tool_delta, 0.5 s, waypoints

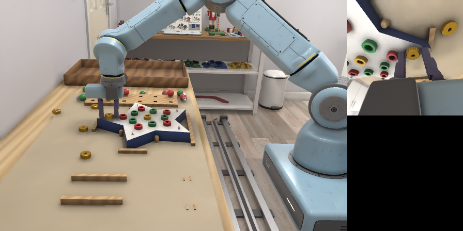R -163 359 866, 0 100 0, -100 0 -7, 31. Base. Camera 1181, 1 38 92, 100 -3 0

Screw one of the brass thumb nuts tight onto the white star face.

R491506500500500416469
